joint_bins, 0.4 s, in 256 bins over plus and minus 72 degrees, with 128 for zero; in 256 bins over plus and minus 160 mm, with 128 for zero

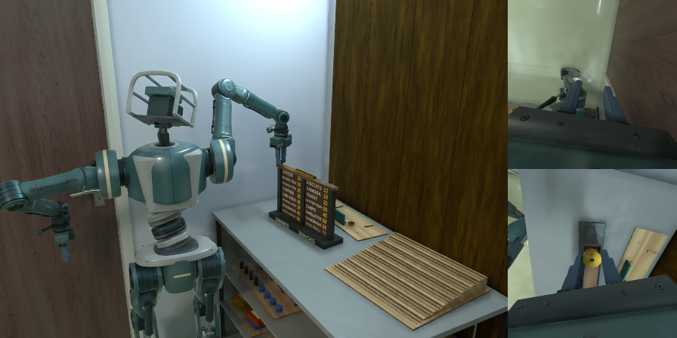R joints 147 7 108 108 34 59 -120, 235 -555 281, 0 0 -100, 51 -86 0, 29. L joints 83 114 -126 135 -122 59 -62, 168 412 6, 1 1 -100, 100 -1 1, 36. Torso joints 399. Base. Camera -1613 217 918, 90 -31 -32, -33 -94 -1

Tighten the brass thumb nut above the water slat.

108 123 115 128 150 142 200 37 128 128 128 128 128 128 128 84 128 128 128 128
